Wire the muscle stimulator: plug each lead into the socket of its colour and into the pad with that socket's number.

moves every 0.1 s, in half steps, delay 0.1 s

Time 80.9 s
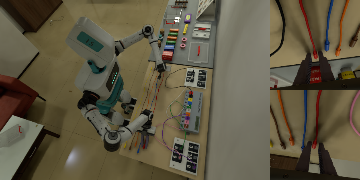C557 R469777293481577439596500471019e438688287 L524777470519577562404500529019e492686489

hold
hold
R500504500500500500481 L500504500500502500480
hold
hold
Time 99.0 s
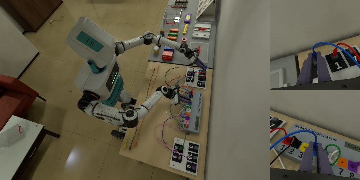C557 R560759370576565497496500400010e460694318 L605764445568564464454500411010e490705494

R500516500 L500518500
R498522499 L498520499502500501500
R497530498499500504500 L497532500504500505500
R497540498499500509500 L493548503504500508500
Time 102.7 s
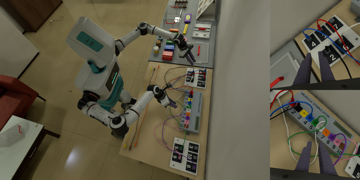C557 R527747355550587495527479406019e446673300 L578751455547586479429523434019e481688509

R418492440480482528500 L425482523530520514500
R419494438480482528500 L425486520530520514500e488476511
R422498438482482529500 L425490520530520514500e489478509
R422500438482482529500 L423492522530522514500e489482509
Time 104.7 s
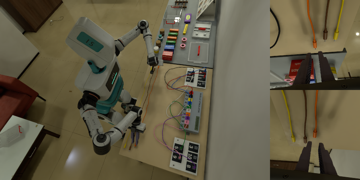C557 R453769298482578440595499469019e433679284 L508769475519578560404502528019e486686502

L500502500502502501500
hold
hold
R502514501 L503512500500498500500
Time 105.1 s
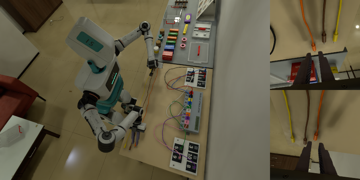C557 R453770298481577438596500470019e433679285 L508770475519577561405500530019e486686501

R502526501 L504524501
R502530501 L503530500
R502526501 L500528500
R500522500502500501500e510506507 L500522500
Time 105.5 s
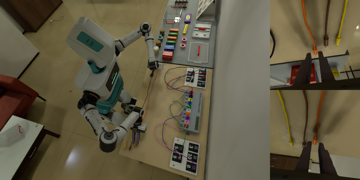C557 R454774298481577439595500470019e435682285 L509774475519577562404500529019e487688500

R500516500 L500516500
R500508500500500500500
hold
hold
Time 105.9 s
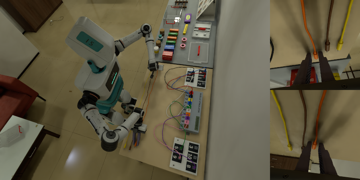C557 R454777298481576438595500470019e436683286 L509777475519576562404500529019e488689499

R500504500500500500480 L500504500500500500481
hold
hold
L500504500499500502500
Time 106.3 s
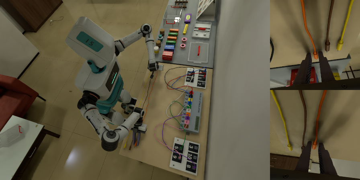C557 R454777299481576438596500470011e437683287 L509777475519576562404500529019e488689498

hold
hold
R504494501506506495500 L502494497492496497500
R511476505513514485500 L507476493480488493500
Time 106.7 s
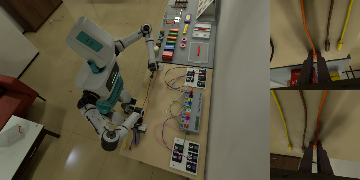C557 R454777299481578440595499469010e435682286 L509777475519577561404501528010e488689499

R519456511517518475500 L514456483472482490500
R532444520518518474500 L525444471472480488500
R548442529517518475500 L540442460472478488500
R562440541517520475500 L556444449472478488500
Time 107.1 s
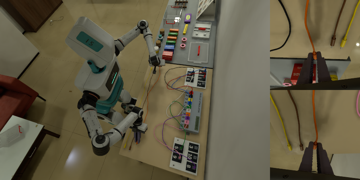C557 R459768302488587452590488457010e427678281 L513768470518586548402512515010e483686506

R573442549517520475500 L565448443470480486500
R579448551518518474500 L570454442470482486500
R581456552518518474500 L574462444470480486500e507482483
R581458552517518473500e518482520 L575466443470480486500e511488478
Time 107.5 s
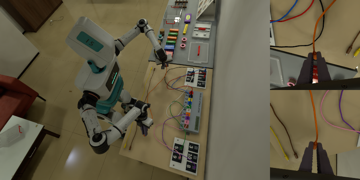C557 R478754314500594466577478440010e428673283 L530756457520594529403523492010e483681504

R582462553517518473500e521482522 L576470441470480486500e513496478
R584466551518518474500 L576474444470482486500
R585470550518518474500 L578476445470482486500
R585470550518520474500 L575478445472480488500
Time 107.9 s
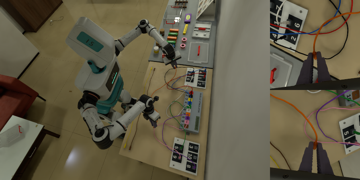C557 R496747325515596478563473427010e433670288 L547750444526596511408528472010e487681499

R586472548518520474500 L577478446470480486500
R587474547518518474500 L578480448470480486500
R588476545517518473500 L578482448470480486500
R588480542517518473500 L578484448472480485500
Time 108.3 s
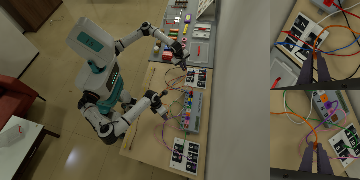C557 R513741335529595487548474416010e438670292 L561746434533594497415528455010e489682494

R590482539517518473500e524504524 L580484449472480485500
R592482536520518472500e526504526 L581486452470480486500e515508464
R593486531520518472500 L582488453470480486500
R594488527517518473500 L583490455472480485500
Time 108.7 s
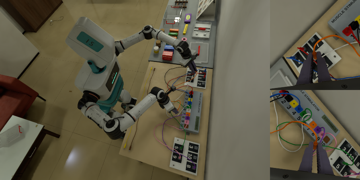C557 R532737343545589494531478407010e444671298 L579742423543588482426523436010e493684486

R597494519517518473500 L582498457472480485500
R598502513517520473500 L582506460470480486500
R580528505517520473500 L568530470470480486500
R548562505518518471500 L539562483472480485500
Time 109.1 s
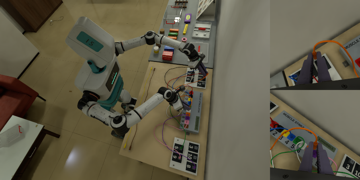C557 R555738347563578497511488401010e452678305 L598744413556577470441512420010e497692474

R515580503518518471500 L511578498472478485500
R488574504518518474500 L489572509470480486500
R478556504514514480500 L479556509477486491500
R480540503507508490500e494524488 L478542507
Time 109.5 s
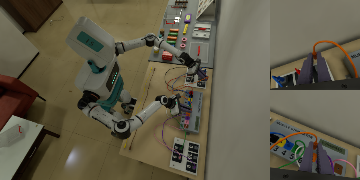C557 R555752348575566498498498400010e451687301 L598757414567566465453502412010e495699482

R489524502e496510495 L486526502497498500500
R496510502e500504500
hold
L500502500
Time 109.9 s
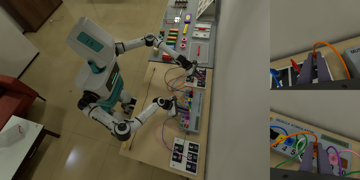C557 R553757348577564497496500400010e450691300 L596762414568564464454499411010e494702486

hold
hold
hold
R499506494 L500506503
R499512492 L501512506
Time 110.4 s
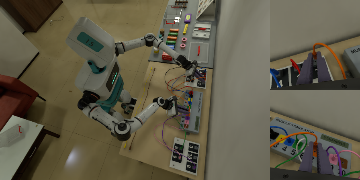C557 R553757348577564497496500400010e450691300 L596762414568564465454499411010e494702486

R499514494 L500514503
R500512497 L500512503501500498500
R501514498 L500512500e500500497
R500516500 L500516500e500500497
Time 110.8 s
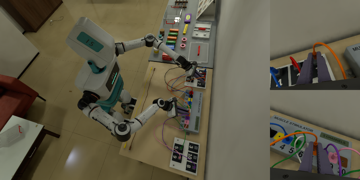C557 R553760347577564497496500400010e450693299 L596765415568564465454500411010e494704485

R498522499500500503500 L500522500500500503500
R497530498501498506500 L496530502501500506500
R495540497500500507500 L495544504504500508500
R492548497500500510500 L492556504506500509500
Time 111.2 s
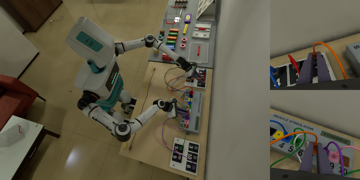C557 R553762347577564498497500400010e450695300 L596768415568564464454500411010e494705484

R492552497501500513500 L491560506506500512500
R492548497 L488556506
L488558506
R493548495500502514500
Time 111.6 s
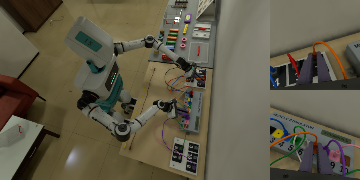C557 R553763347577564498497501400010e450696300 L596769415568564464454500411010e494706484

hold
hold
R495534497500502507500 L492540504506500509500
R497520498501502506500 L496522502504500505500
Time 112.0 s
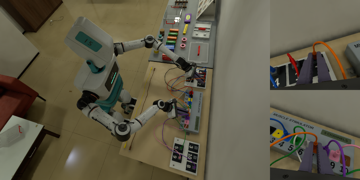C557 R553763347577564498496500400010e450696300 L596769415569563464454500411010e494706484

R498508499500500503500e498490499 L497508500503500502500
R500498500 L500498500502500501500
R501496498 L500496500500500500500
hold
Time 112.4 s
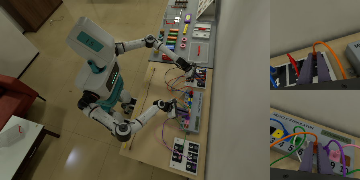C557 R553763347576565498497501400010e450695299 L596769415568564464454500411010e494705485

hold
R498496499500500497510 L500496500500500500510
R498498499500500497509 L500496500500500500509
hold
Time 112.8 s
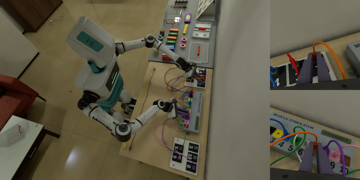C557 R553763347577564498497501400010e450695299 L596769415568564464454500411010e494705485

R500498500500502500500 L500498500
hold
hold
R497502500 L497500500
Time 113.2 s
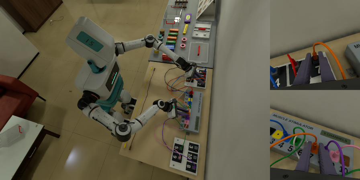C557 R553763347577564497496501400019e450695300 L596768415568564464454500411019e494705485

R488496499 L489494505
R478486499499498502500 L480486511503500500500
R465474497492492511500 L469474517512508504500
R450466494485484521500 L458466522522516511500
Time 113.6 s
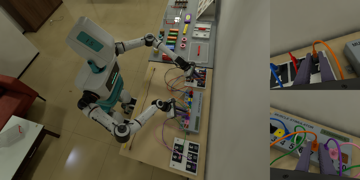C557 R548760347575567498499498400019e448691297 L592765417567566465452503412019e493702489

R436462487483482525500 L446460528528520512500
R425460479483482527500e482468485 L435460533530520514500e486448530
R417464471482482529500e460442474 L433460536531520515500
R415470465483480527500e456432479 L432464538531520515500
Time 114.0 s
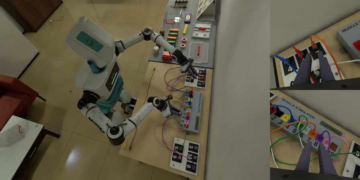C557 R535752344563578498512487401019e444683293 L581757423558576471440515421019e491694495

R417474461482480526500 L428468540530522514500
R417480459482480526500 L428472540530522514500
R416484456483482527500 L428476540530520514500
R417488454482482529500 L427480541531518515500
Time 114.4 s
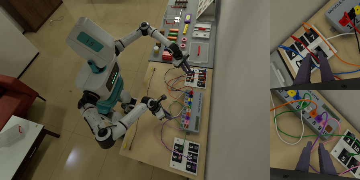C557 R517747335548588495529478407019e434672288 L566750431546587481427525436019e486687501

R419492452480482528500 L426484543531520515500
R417494451480482528500 L426488543530520514500e484474516
R417496451482482529500 L424490542530520514500
R417498451483482527500 L424492542530520514500
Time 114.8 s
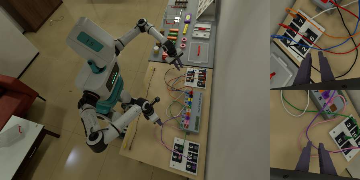C557 R497745324528595487549474417019e423669282 L547746442535594497415530456019e482680506

R418502450482482526500 L426496543531520515500
R418504450480482528500e471492489 L426500543531518515500
R419506452480482528500e472492490 L424504542530518514500
R419508452482482526500e472498490 L424506542530520514500
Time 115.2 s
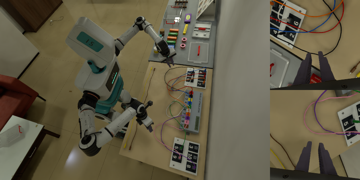C557 R481745314514596478563474427019e418668279 L533746450527596512408529474019e480679508

R419512452482482526500 L426510543530520514500
R419516452480482528500 L427516541531520515500
R420522454480482528500 L427522541531520515500e501492496
R423530453483482527500 L428530540530518514500
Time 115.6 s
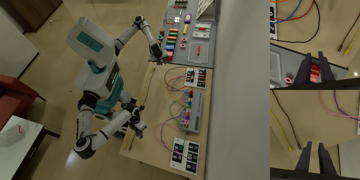C557 R461749303498593464579479442019e410670276 L514749460521593532403523498019e478677510

R428540457483482527500 L435538537530518514500
R432550462482482526500 L440548533530520514500
R444562468482482526500 L450562529530520514500
R457568475482482526500e548518512 L461570521530518514500
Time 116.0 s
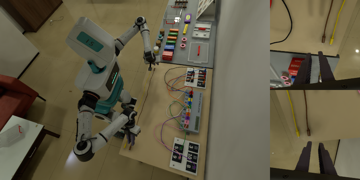C557 R448758295487587452588488455019e409673274 L502757467519586547402514514019e480679508

R476562486482482526500e572514523 L478564511530520514500
R489548495484482523500e575514529 L491548506526518511500
R497526500490488515500 L497526500514510508500
R500508500 L498508499505504503500
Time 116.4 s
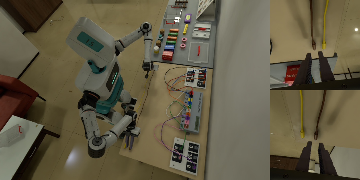C557 R443770292479576439595500468019e424677279 L498770469519577562404500529019e490685495

L500500500
hold
R502502501 L501502498
R502512501 L503512500498500499500
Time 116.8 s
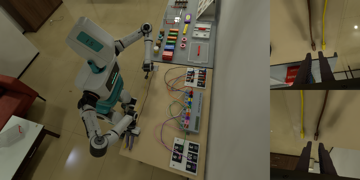C557 R443770292479576439595500468019e424678279 L498770469519576562404500529019e490685495

R502524501503498500500e499522494 L504524498
R500530500e497532490 L503530500
R500528500501498498500e499528492 L501528498
R500520500e504518501 L500522500
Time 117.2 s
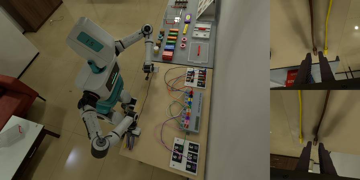C557 R443776292480577440595500469019e425683278 L499776469519577561404500529019e491688493

R500514500e503510500 L500516500
R500508500
hold
hold
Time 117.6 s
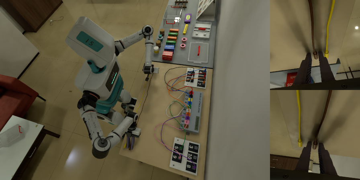C557 R443777292481577439595500470019e425684278 L499777469519576562404500529020e491689493

R500502500500500500480 L500504500497500500480
hold
hold
L500504500500500500500
hold
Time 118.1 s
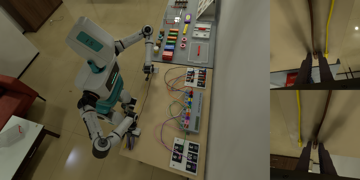C557 R443777292481577439595500470011e425684278 L498777469519577561404500529011e491689493

hold
R503500500501502498500 L501500498497498498500
R509484501508508489500 L506486492486492495500
R518464503518514478500 L510466482476484493500
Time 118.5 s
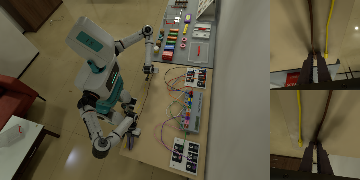C557 R443777292480577440595500469010e425684278 L499777469519577561404501529010e491689493

R529448504521518473500 L510452468471482489500
R545442502521520473500 L513448450471482489500
R559446500520520475500 L518448429471480489500
R567452496520518475500 L521448415471480489500e504470481
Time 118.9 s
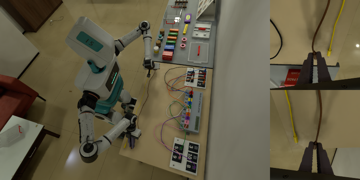C557 R451766293490589456588487454010e407680272 L501767460518588544402514513010e486683501

R572458492518518474500 L522452406471482489500
R575462491520518472500 L522456403471482489500
R576468490521518473500e484494498 L522462403471482489500
R576472490521518473500 L523466401471482489500
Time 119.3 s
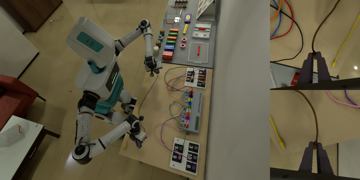C557 R467757291503596471577479440010e403679271 L506757439520594527403523495010e489678494

R575474487520518472500 L523468401471480489500
R575476487520518472500 L523470401469480488500
R575478487521518473500 L523472401469482488500e511490464
R575480487520518475500 L525474402469482488500e510490458
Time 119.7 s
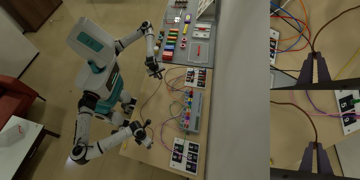C557 R484751289519597484563476426010e402680271 L511750418526596510407527475010e492676485

R575482487520520472500 L525476402469482488500e509494463
R575482484520520472500 L526478404469482488500
R575482484520518472500 L526478404471482489500
R574484486520518472500 L527480402471482489500
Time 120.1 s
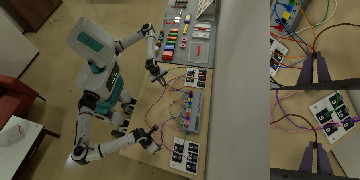C557 R500747285536593495547478415010e403682271 L517744396533594493414527456010e494675475

R574484486520518472500 L529480403469482488500
R572486485521518473500 L530480406469482488500
R572488485521518473500e513506502 L530482406469482488500
R573488483520520472500 L532486405469482488500
